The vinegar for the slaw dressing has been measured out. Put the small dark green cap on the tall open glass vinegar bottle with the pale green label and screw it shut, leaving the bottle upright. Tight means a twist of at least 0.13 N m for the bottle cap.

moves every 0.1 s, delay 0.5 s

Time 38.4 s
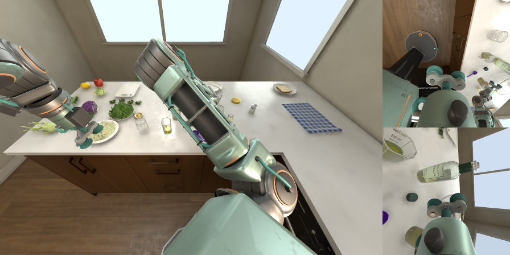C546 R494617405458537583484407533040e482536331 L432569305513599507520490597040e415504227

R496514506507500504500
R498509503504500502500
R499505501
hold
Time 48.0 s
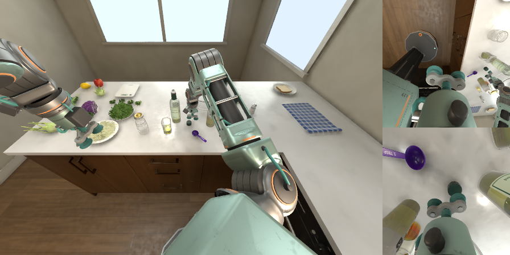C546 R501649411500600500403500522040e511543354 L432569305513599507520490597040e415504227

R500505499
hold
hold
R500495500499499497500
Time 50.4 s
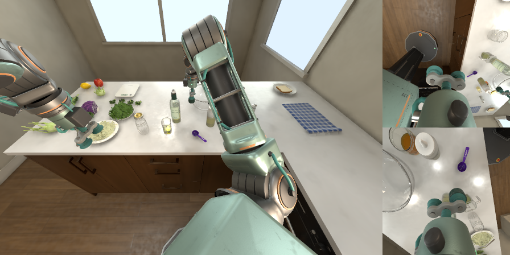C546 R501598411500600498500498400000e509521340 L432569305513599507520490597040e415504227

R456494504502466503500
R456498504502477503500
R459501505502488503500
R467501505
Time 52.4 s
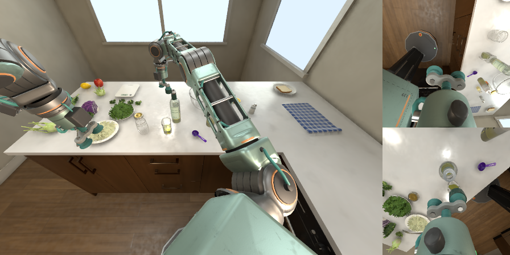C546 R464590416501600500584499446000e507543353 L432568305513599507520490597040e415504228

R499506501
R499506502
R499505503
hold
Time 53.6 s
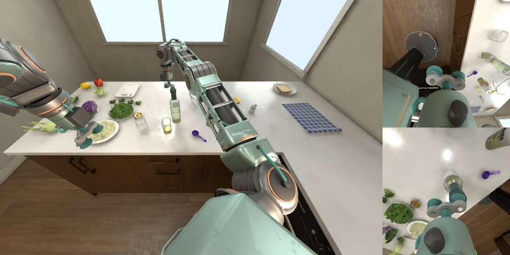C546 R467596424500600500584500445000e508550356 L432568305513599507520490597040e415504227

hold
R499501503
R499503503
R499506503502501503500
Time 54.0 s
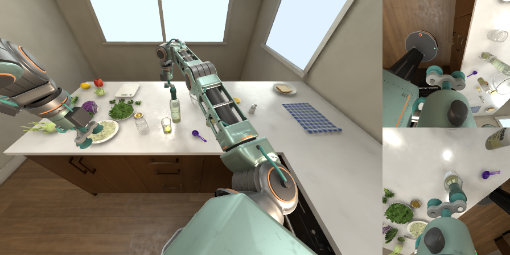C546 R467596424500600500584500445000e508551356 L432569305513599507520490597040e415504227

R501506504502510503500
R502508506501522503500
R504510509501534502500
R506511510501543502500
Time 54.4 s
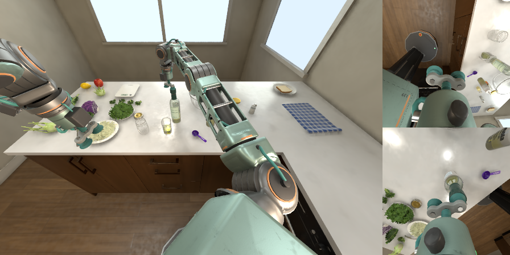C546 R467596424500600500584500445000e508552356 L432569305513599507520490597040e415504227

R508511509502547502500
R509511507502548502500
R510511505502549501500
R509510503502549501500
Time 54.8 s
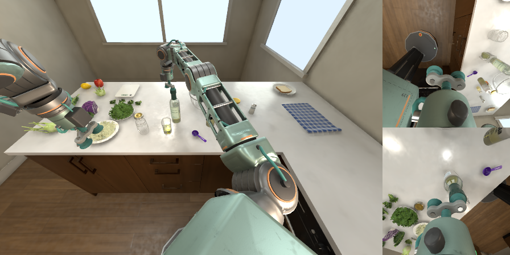C546 R468596425499600500571500429000e508550356 L432568305513599508520490597040e414504228

R509510501502548501500
R509510499501548500500
R508510497501548499500
R506509495501548499500
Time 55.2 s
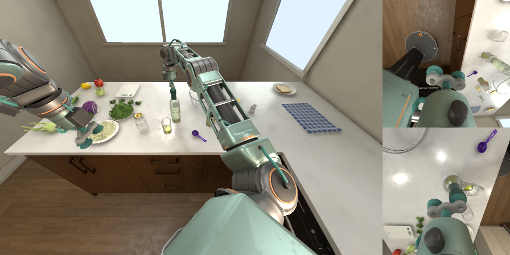C546 R472597427498600499512500401000e509544355 L432568305513599508520490597040e414504228

R505509494501548499500
R504509492500549498500
R502509491500549498500
R500508491499548498500
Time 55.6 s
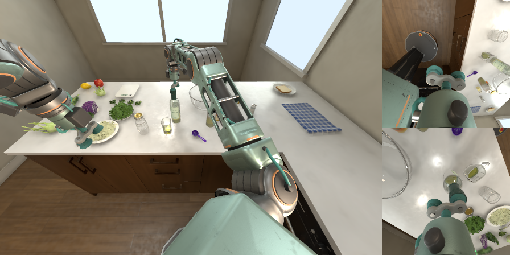C546 R476597426497600499445498416000e510536352 L432568305513599508520490597040e414504228

R498508491499548498500
R496508492499548498500
R495509492498548498500
R493510492497548498500
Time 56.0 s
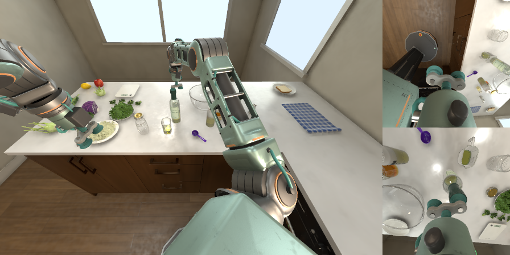C546 R478597423496600501404496471000e512530349 L432568305513599508520490597040e414504228

R492511494497548499500
R490512495497548499500
R490512497496548499500
R489513499496547500500
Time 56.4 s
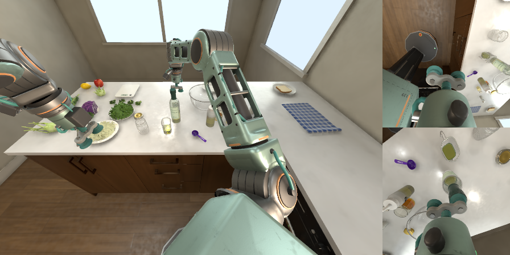C546 R478598419496600503408495538000e514527348 L432568305513599508520490597040e414504228

R489514501496540500500
R492515502496530500500
R495515502496517500500
hold
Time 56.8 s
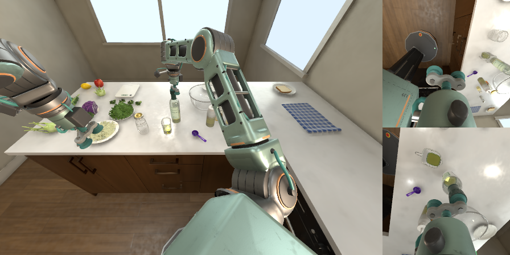C546 R474598416497600504453495588000e513529349 L432568305513599508520490597040e414504228

hold
hold
R499515503496503501500
R498516503495508501500
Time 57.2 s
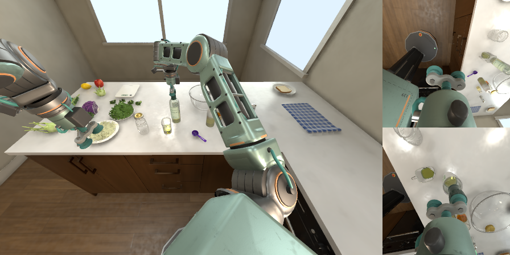C546 R471598416498600505503495600000e510532350 L432568305513599508520490597040e414504229

R496517503495513501500
R495518504494516501500
R495518504494517501500
R495519504494517502500
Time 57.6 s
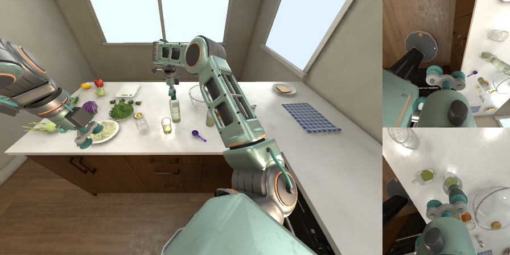C546 R471598415498600505506495600000e509532350 L432568305513599508520490597040e414504229

R496519504494516502500
R497518505494515502500
R496518505494515502500
R496519504494515502500
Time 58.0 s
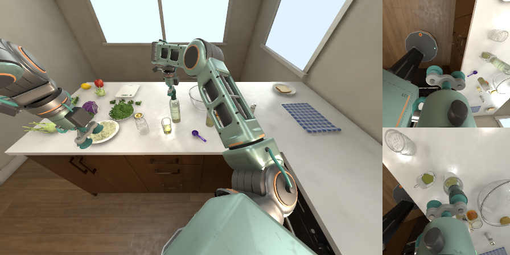C546 R470599416498600503525497597000e507536351 L432568306513599508520490597040e414504229

R497519505495513502500
R498519505495509502500
R498519505494505502500
R499519505494504503500
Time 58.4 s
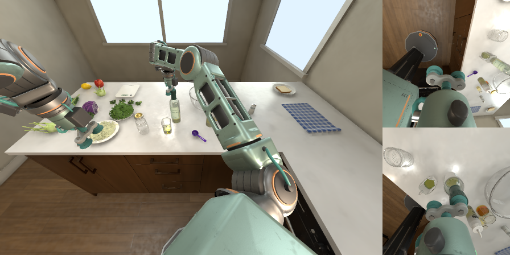C546 R469599417497600502546499589000e504539351 L432568305513599508520490597040e414504229

R499520504494504503500
R499520505494505502500
R499519504494505502500
R499520503495504502500
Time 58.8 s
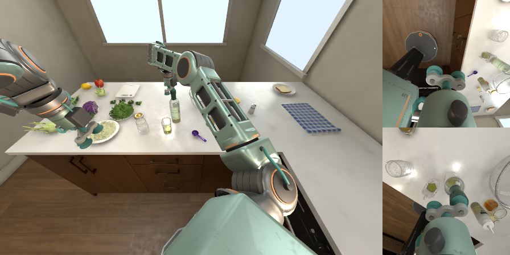C546 R468600417497600501559501581000e502542352 L432568306513599508520490597040e414504229

R499520504495504502500
R499520503494504502500
R499504505501499502500
hold
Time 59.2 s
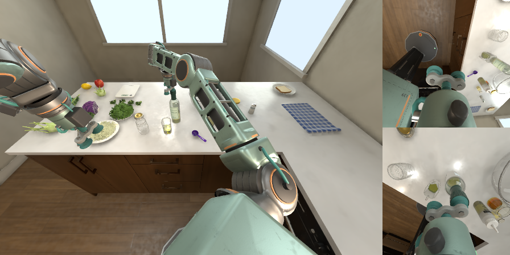C546 R467600417497600499563503577000e501543352 L432568306513599508520490597040e414504229

hold
hold
hold
hold
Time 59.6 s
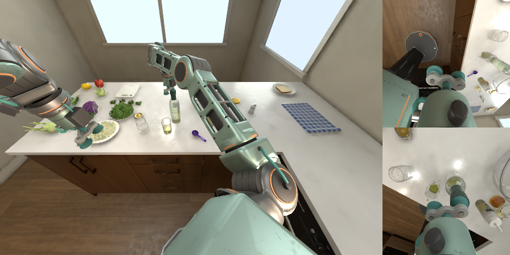C546 R467600417496600499566503575000e502543352 L432568306513599508520490597040e414504229

R500505503499501502530
R500503503497501500500
R500502502
R499501502
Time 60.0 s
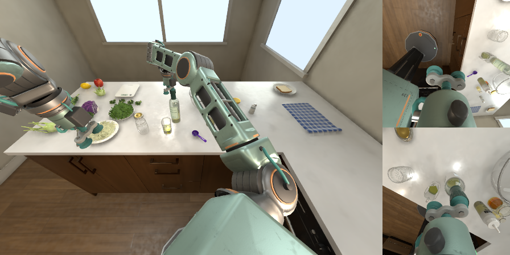C546 R467600416496600502564501576000e503542351 L432568305513599508520490597040e415504228

R500498501
R501494501
R501489501500500501500
R501482501504500502500
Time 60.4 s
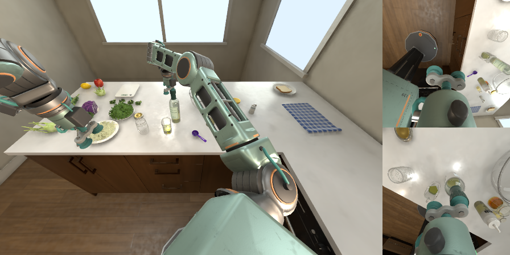C546 R467599416497600500565502576040e500543350 L432568305513599507520490597040e415504228

R501476500509500504500
R502475499515500507500e555463503
R503478496520500510500
R504481491523500511500
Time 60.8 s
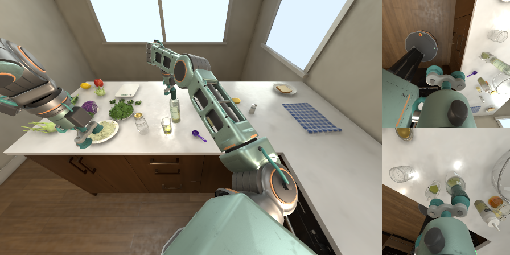C546 R467598416496600499565503576040e500542349 L432568305513599507520490597040e415504227

R507485487523500511500
R507488484523500511500
R506490483522500511500
R507491482522500511500
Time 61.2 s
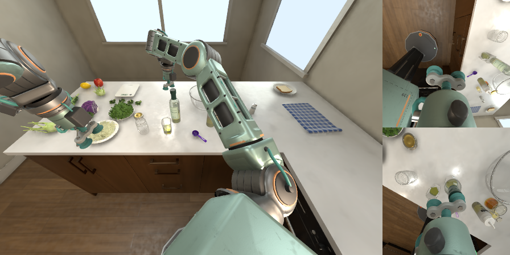C546 R468589416489598515565496576040e521529350 L432569305514599507520490598040e415504227

R508492482521500511500
R508493485518500509500
R506495489514500507500
R503497494508500504500
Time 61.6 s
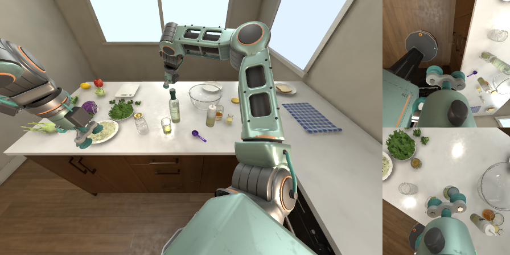C546 R470582411474585546567482572040e548526350 L432568305513599507520490598040e415504227

R500499498503500501500
hold
hold
hold
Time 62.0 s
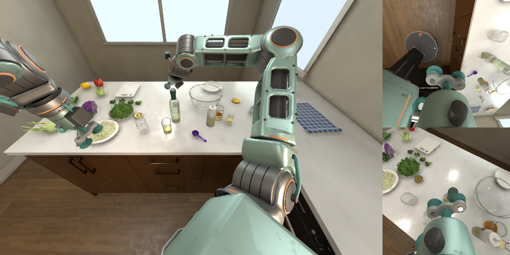C546 R474579404463564568571472565040e562529350 L432568305513599507520490597040e414504227

hold
R501500499
R501501497
hold
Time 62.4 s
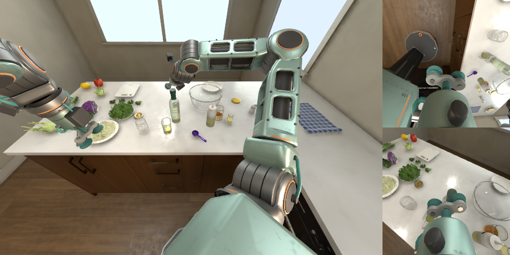C546 R474578403462559571572471563040e564529349 L432569305513599507520490597040e415504227

hold
hold
hold
hold
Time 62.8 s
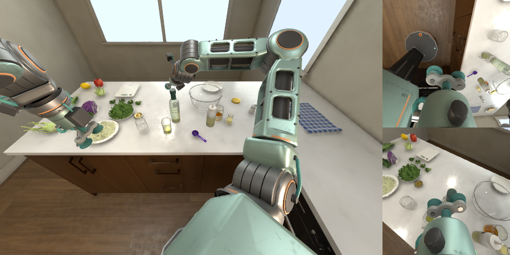C546 R475578403462560571572471563040e564529349 L432568305513599507520490597040e415504227

hold
hold
hold
hold
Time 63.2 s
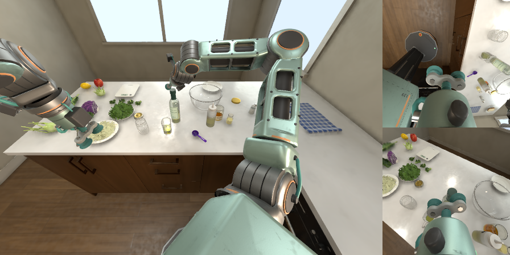C546 R475579402462560571572471563040e564529349 L432568305513599507520490597040e415504227

hold
hold
hold
hold
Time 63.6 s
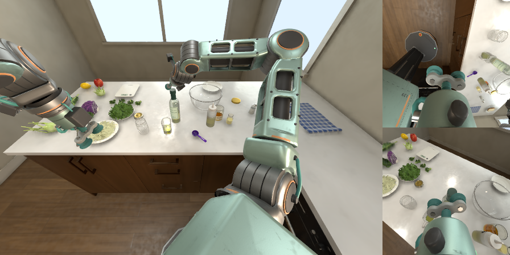C546 R475579402462560571572471563040e564529349 L432568305513599507520490597040e415504227

hold
hold
hold
hold
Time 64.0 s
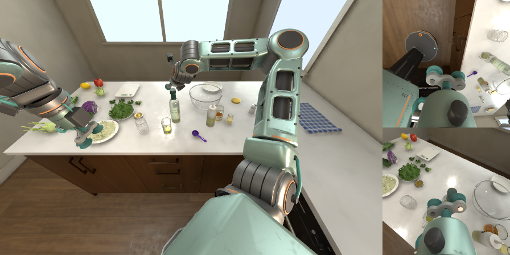C546 R475579402462560571572471563040e564529349 L432568305513599507520490597040e415504227

done
